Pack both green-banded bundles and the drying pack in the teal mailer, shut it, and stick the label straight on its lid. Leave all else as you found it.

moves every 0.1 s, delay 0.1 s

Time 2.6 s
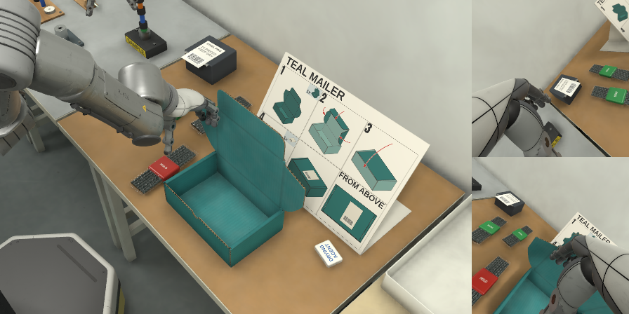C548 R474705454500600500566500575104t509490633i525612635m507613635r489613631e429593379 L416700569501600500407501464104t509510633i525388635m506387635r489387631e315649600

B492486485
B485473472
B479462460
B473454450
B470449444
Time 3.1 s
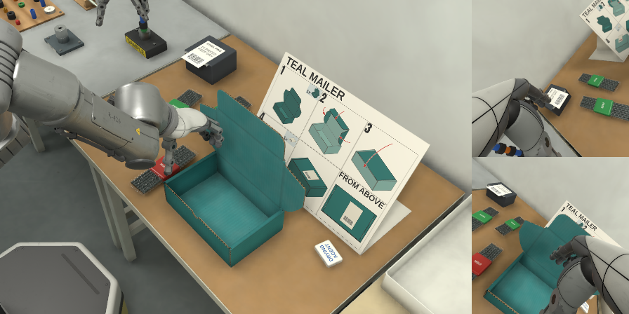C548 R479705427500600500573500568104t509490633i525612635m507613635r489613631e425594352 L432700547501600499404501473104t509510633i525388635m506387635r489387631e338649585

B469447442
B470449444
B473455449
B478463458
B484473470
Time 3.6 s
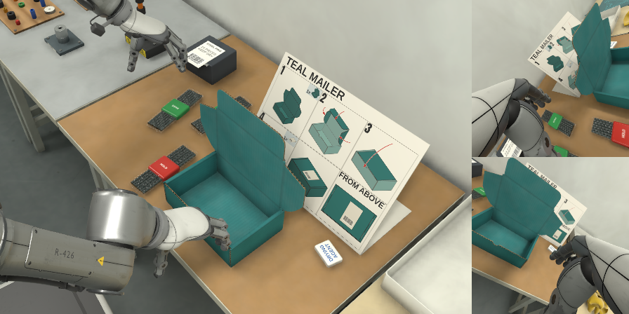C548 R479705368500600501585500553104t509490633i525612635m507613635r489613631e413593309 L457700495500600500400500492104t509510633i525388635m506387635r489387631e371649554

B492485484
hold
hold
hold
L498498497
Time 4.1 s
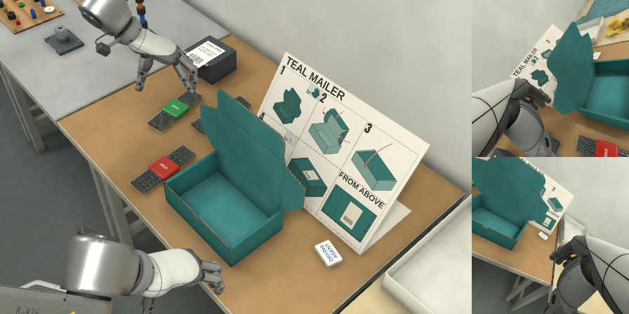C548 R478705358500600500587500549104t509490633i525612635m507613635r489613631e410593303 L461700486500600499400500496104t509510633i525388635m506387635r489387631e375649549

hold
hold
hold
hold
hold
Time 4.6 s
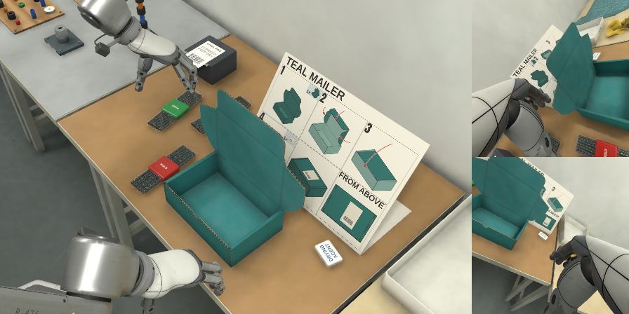C548 R478705357500600500587500549104t509490633i525612635m507613635r489613631e410593302 L461700485501600500400501496104t509510633i525388635m506387635r489387631e375649548

hold
L498499498499500500500
L498500495496499501500
L497502490491497502500
L495502482486495503500e501506501
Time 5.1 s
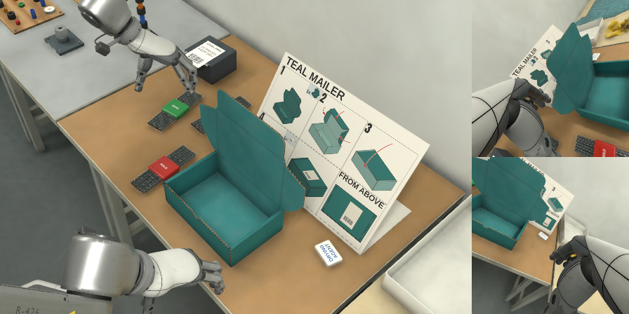C548 R478705357500600500587500549104t509490633i525612635m507613635r489613631e410593302 L460700484500600495400499495104t509510633i525388635m506387635r489387631e375650549

L494502474479493504500e500506501
L493500467473491506500e501512501
L493496463467488509500e500515502
L494490461461484512500e500518502
L497483461455480516500e499520502
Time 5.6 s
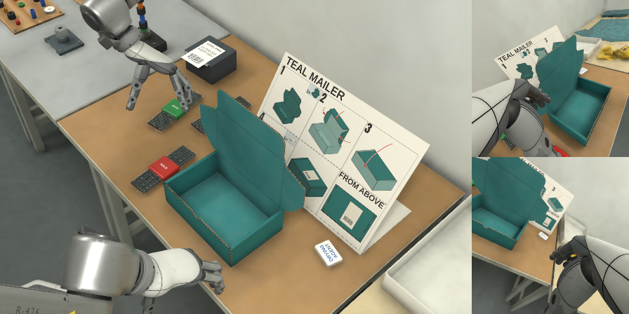C548 R478705357500600500587500549104t509490633i525612635m507613635r489613631e410593302 L458699465493586450403482482104t509510633i525388635m506387635r489387631e376656549

L502475463451477520500e499522502
L508468470447474525500e499527502
L516462482443470529500e498529502
L526462497440468534500e497531501
L536467514437466539500e495534501
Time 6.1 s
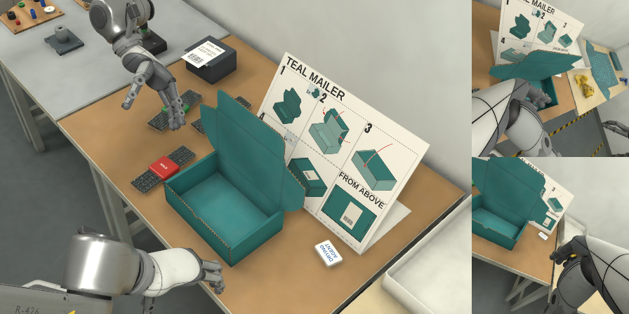C548 R478705357500600500587500549104t509490633i525612635m507613635r489613631e410593302 L463681448511509401435426486104t509510633i525388635m506387635r489387631e375668550

L544475532434464543500e493534501
L548489547433464545500e493533500
L546502554435467544500e495531498
L539507550441472540500
L530505538451477534500
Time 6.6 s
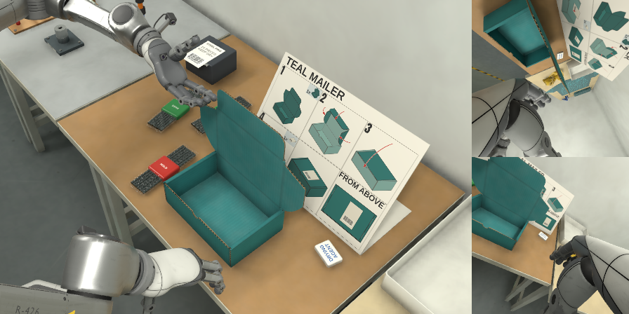C548 R478705357500600500587500549104t509490633i525612635m507613635r489613631e410593302 L490671471581456462490425565104t509510633i525388635m506387635r489387631e373681550

L523499522460483528500
L518498510467487525500e512496495
L515503506470488525500
L516513513472485527500e513497494
L521519532471477529500e513507492
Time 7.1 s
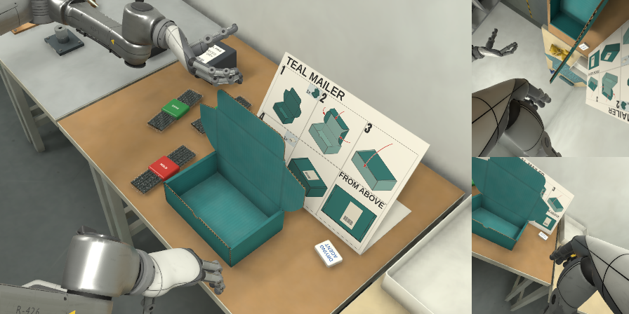C548 R478705357500600500587500549104t509490633i525612635m507613635r489613631e410593302 L503675482600495507492478597104t509510633i525388635m506387635r489387631e378680547

L521527551471471531500e512518490
L514535560472469532500e510525489
L502542557473471532500e508526489
L491546547474475531500e506529488
L482546535476480530500e505527488
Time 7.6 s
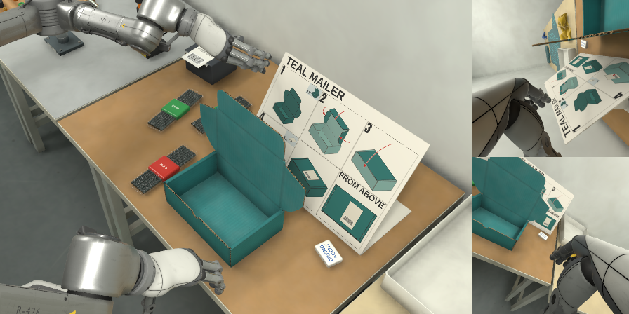C548 R478705357500600500587500549104t509490633i525612635m507613635r489613631e410593302 L509696510571559538447511584104t509510633i525388635m506387635r489387631e382691542

L476544524477484529500e505523489
L473539515479487527500e505521489
L472534508481490525500e504519490
L472528503483494522500e503515491
L474522501484496519500e502512493
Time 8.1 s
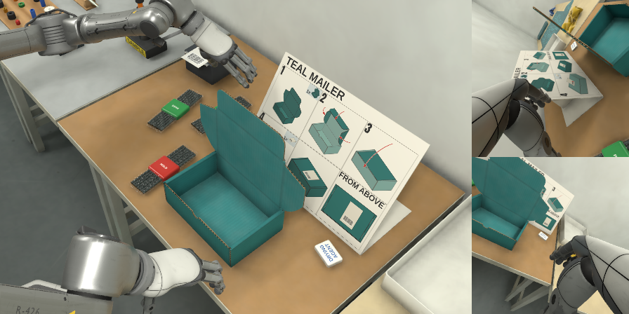C548 R478705357500600500587500549104t509490633i525612635m507613635r489613631e410593302 L494719518525595518424508564104t509510633i525388635m506387635r489387631e383703538

L477517499487497516500e502510494
L482512499490498512500e502507495
L487508499493499509500e502504496
L492504500e502503497
L496500500499500502500e502500499
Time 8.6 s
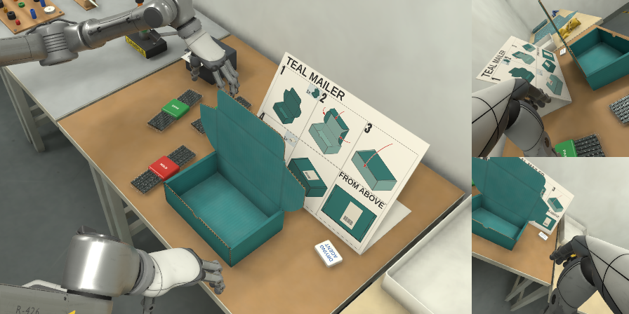C548 R478705357500600500587500549104t509490633i525612635m507613635r489613631e410593302 L484727517502600499420502560104t509510633i525388635m506387635r489387631e383707536

hold
hold
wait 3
L498499500
hold
hold
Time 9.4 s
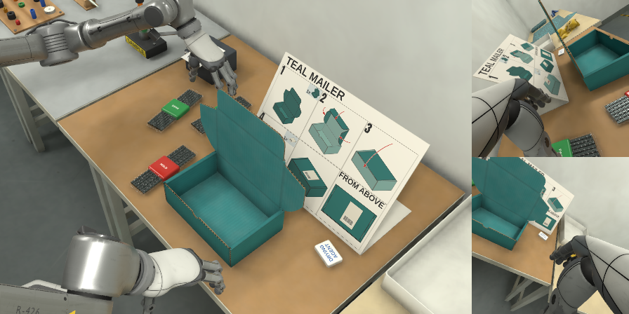C548 R478705357500600500587500549104t509490633i525612635m507613635r489613631e410593302 L483727517501600499420501560104t509510633i525388635m506387635r489387631e383706536

hold
R499499500
R502498502501499499500
R508497504501499497500
R515497506502498494500 L499498500
R521496509503497492500
R526494512504497490500e518522481 L499499500
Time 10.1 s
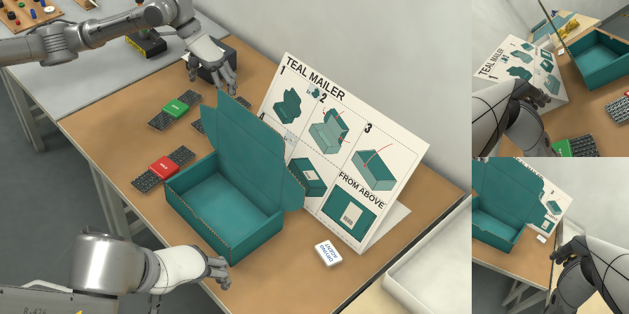C548 R483704360505600502586494551104t509490633i525612635m507613635r489613631e414597299 L483726517501600499420501560104t509510633i525388635m506387635r489387631e383706536

R531492513504497488500e521528478
R535490515504498487500e524534476
R539489516505499486500e527539477
R543488516505500485500e530545477
R544487515504501484500e532551478
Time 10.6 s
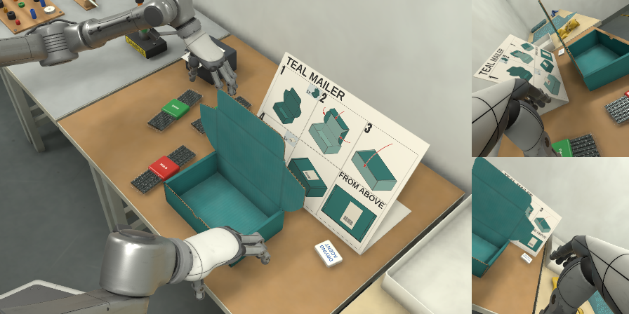C548 R503700368526596511580472553104t509490633i525612635m507613635r489613631e426615287 L483727517501600499420501560104t509510633i525388635m506387635r489387631e383706536

R545487514504503485500e533557481
R544488512504505486500e534562486
R543490510503507488500
R541494509502509491500
R538500507501510495500e536572504
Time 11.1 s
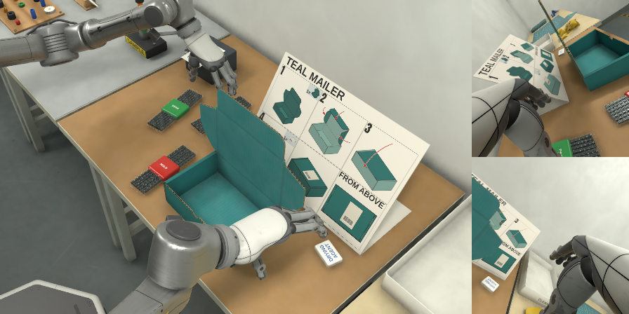C548 R528694374548587513575452544104t509490633i525612635m507613635r489613631e443645281 L483726517501600499420501560104t509510633i525388635m506387635r489387631e383706536

R533506507501509498500e533574510
R528512507500508501500e531572516
R522517508498508505500e528570523
R516522511498506508500e526568530
R510527515497503511500e522562533
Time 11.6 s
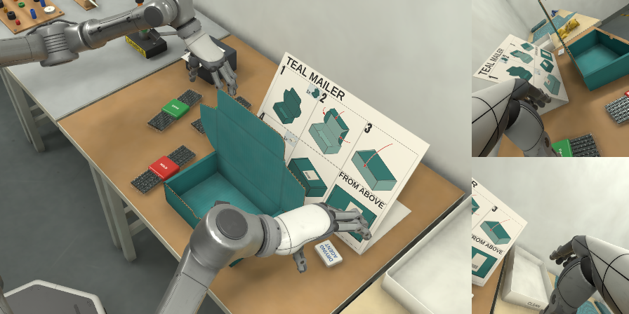C548 R544700378546589506583455533104t509490633i525612635m506613635r489613631e457680290 L483726517501600499420501560104t509510633i525388635m506387635r489387631e383706536

R504530517497501513500e520557538
R499530520497499514500e516552539
R495529522497497514500e513546540
R491527523497495513500e510539539
R488524523498494512500e507533536
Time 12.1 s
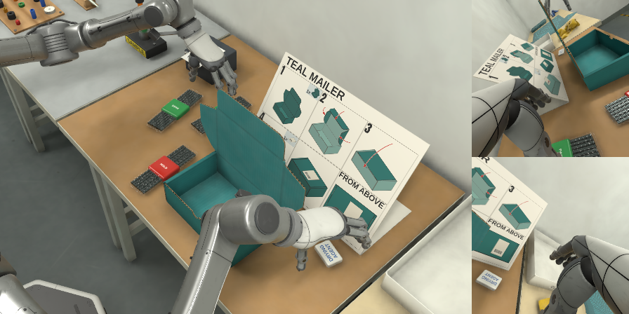C548 R544717387522597502591479536104t509490633i525612635m506613635r489613631e464706309 L483726517501600499420501560104t509510633i525388635m506387635r489387631e382706536

R487520521498493511500e506527533
R488517519498493510500e504522529
R489513516499494508500e503517525
R491509513500496506500e502512519
R493505508500497504500e502507513
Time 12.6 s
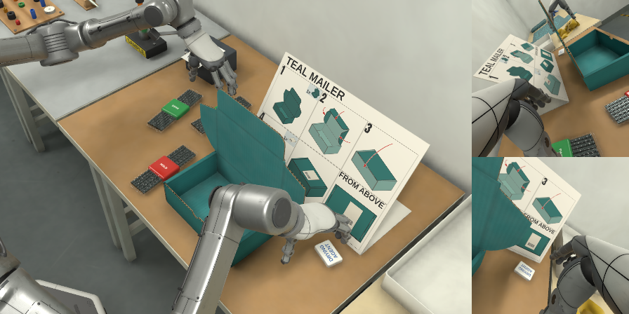C548 R538727397504600501588496547104t509490633i525612635m507613635r489613631e466717322 L483727517501600499420501560104t509510633i525388635m506387635r489387631e382706536

R496502504
R498500501
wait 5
R498498500
hold
R498498500
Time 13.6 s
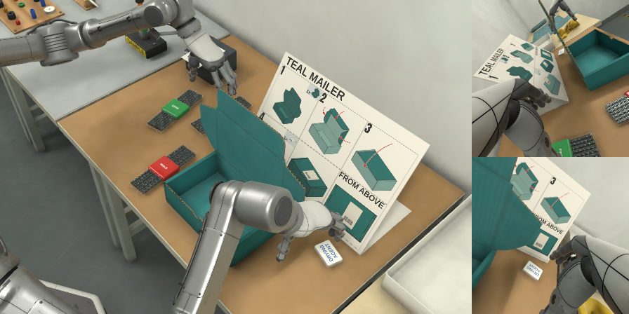C548 R537728399501600501587498549104t509490633i525612635m506613635r489613631e466717323 L483726517501600499420501560104t509510633i525388635m506387635r489387631e382706536

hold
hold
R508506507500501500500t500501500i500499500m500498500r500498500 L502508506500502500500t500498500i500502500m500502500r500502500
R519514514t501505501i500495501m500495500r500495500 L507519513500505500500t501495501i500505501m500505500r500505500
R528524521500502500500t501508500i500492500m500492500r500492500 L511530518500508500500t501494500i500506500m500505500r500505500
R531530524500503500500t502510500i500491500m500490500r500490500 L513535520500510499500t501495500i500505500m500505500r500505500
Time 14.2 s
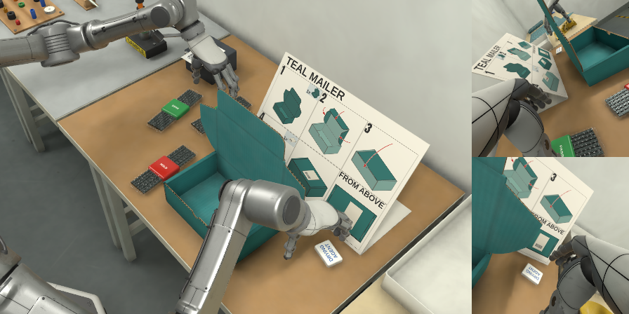C548 R544734404500600501588499547095t510495634i525606636m506607635r489608631e468718330 L486734521501600499425501566097t510505634i525393636m506392635r489391631e385706534

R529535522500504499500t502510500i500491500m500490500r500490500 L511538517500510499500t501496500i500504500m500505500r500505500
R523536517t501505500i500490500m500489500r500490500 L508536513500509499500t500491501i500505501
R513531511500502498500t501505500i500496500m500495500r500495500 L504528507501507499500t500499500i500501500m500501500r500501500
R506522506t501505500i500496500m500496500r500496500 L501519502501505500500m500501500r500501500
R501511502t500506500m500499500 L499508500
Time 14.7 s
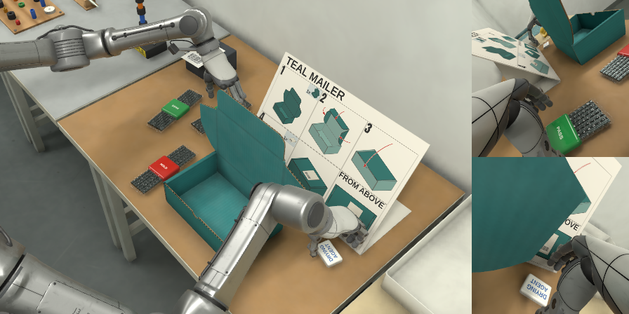C548 R555751412501600500590499543072t511507634i525595636m506595635r489595631e469722342 L491751527501600498436502576087t510500634i525397636m506396635r489396631e392706529

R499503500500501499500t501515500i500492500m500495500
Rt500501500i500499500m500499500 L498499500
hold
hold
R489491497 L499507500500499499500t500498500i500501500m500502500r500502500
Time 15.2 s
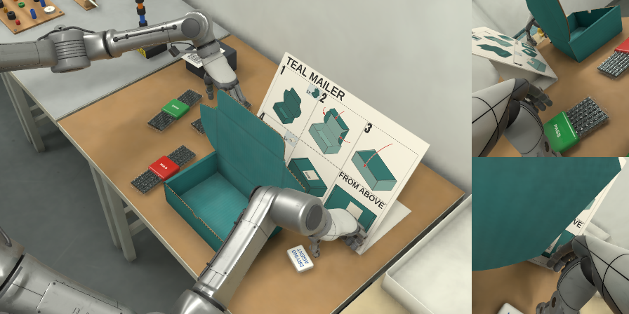C548 R555752412501600500591499542066t512510634i525592636m506593635r489594631e468723342 L491752528501600499436501577088t510501634i525397635m506397635r489397631e392706528

R477484493501499500500 L498515500t501495500i500505500m500505500r500505500
R465487490t500499500 L497518500500499500500t501492500i500508500m500508500r500508500
R459496491500499500500 L498515500t502490500i500510500m500510500r500510500
R468507494 L499510500t502489500i500510500m500511500r500511500
R481513497499499501500 L499504500t502489500i500510500m500511500r500511500
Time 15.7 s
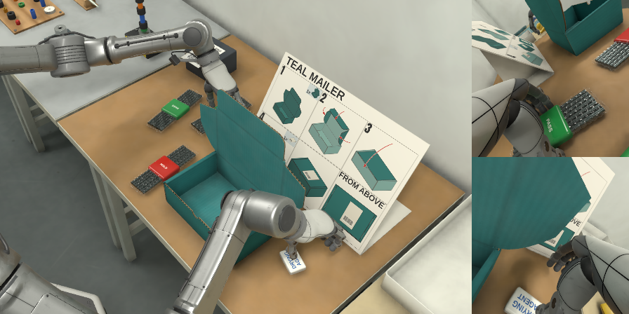C548 R539749408503600501590497543067t512509634i525592636m506593635r489594631e462728332 L490759528501600499435501576067t512492634i525409636m506409635r489409631e392709527

R492511500 Lt502488500i500510500m500507500r500510500
Li500498500m500499500r500499500
Lt500498500i500500499m500501500r500501500
Lt501482499i499510499m500505499r500503500
Lt503465494i499521497m500512498r500505499
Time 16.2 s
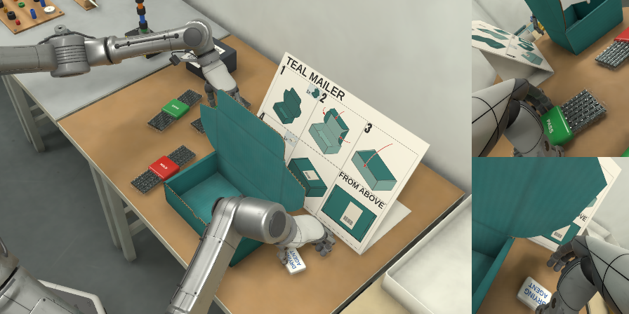C548 R537752408502600500590498544067t512509634i525592636m506593635r489594631e460729331 L491759528501600499435501576060t512489634i525414635m506413635r489414632e392709527

Lt505452487i498527495m500515497r500507499
Lt505452486m500512497r500507499
Lt505450485i498527494m499514497
Lt505451485
Lt505452486
L498500499t504456488i498524494m500513497r500506499
L498495499t503460490i498522495m500511497r500505499
L498488499t503464492i499519496m500510498
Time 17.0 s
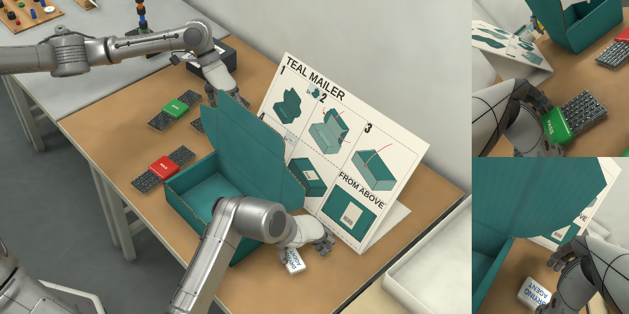C548 R537752408501600500590499544067t512509634i525592636m506593635r489594631e460729331 L491759528501600499435501576055t512487634i525416635m506416635r489416631e392709527

L498481499t503466493i499518497r500504500
L498477500t502468494i499517497m500509498
L499477500t502469494
L499482500t502470494i499517497
L499487500t502468494
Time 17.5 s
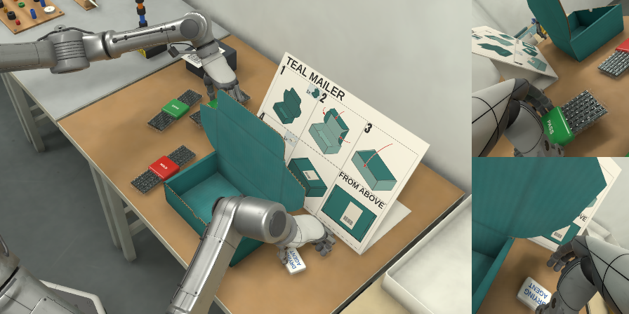C548 R537752408501600500590499544067t512509634i525592636m506593635r489594631e460729331 L491750528501600499435502576056t512487634i525416636m507415635r489415632e391706529

Lt503464492i498520496m499511497r500505499
Lt503462491i498521495
Lt503461490
Lt503461490
R497500500t500502500i500499500m500498500r500498500 Lt503461490m500511497
R492507499500502500500t501506500i500496500m500495500r500495500 Lt503461491i498522496
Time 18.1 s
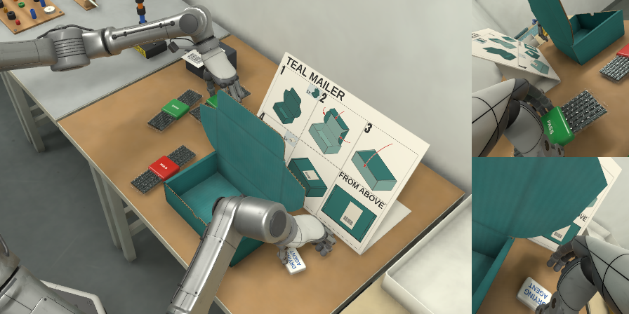C548 R537752408501600500590499544067t512509634i525592636m506593635r489594631e460729331 L491749528501600499435502576055t512487634i525416635m506415635r489415631e391706529

R488514498500504500500t501509500i500492500m500492500r500492500 Lt503461491
R489517498t502510500i500490500m500490500r500490500 Lt503462491i499521496
R493515499500501500500t502510500i500489500m500489500r500489500 Lt503463492
R496510499500501500500t502509501i500489500m500489500r500489500 Lt502464492i499520496m500511498
Rt501508501i500494500m500495500r500495500 Lt502465493
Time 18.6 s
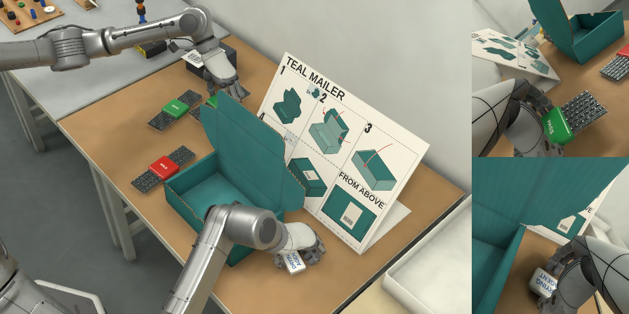C548 R533759407501600500591499540041t514522634i525579636m506579635r489579631e456733330 L491749528501600499435502576056t512487634i525416636m507415635r489415631e392706529

R499503500t500498500i500495500m500495500r500495500 Lt502466493i498519496m500510498
Rt501514496i499490497m500495498r500494500 Lt502466493
Rt503531490i498482494m500491496r500494499 Lt502467493i498518496
Rt505542485i498478493m500490496r500494498 L499497499t502466493
Rt505544483i498478493m500490497r500494498 Lt502465492i499519496
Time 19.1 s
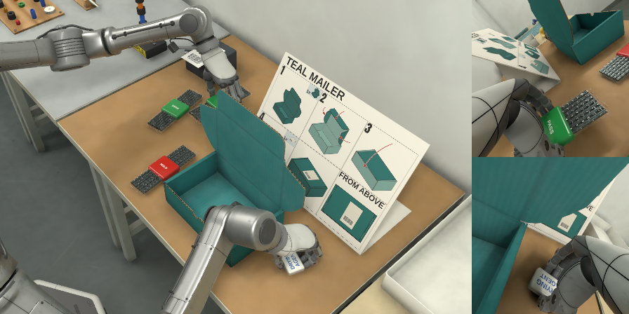C548 R533759407501600500592499540035t514522634i524573635m506574635r489573632e456733331 L490749528501600499435502576056t512487634i525416635m507415636r489415631e392706529

Rt505544483 Lt503463492i499520496m499511497
Rt504541485i498479493r500495499 Lt503463491
Rt504536487i498482494m499492497 Lt503463492
Rt503532490i499484495m499493498r500496499 Lt503463492
Rt502528492i499487496m500494498 Lt503463492
R500498501t502525493i499488497m500495498 Lt503464492
R500493501t502523494i499489497m500496498r500497499 Lt503464492
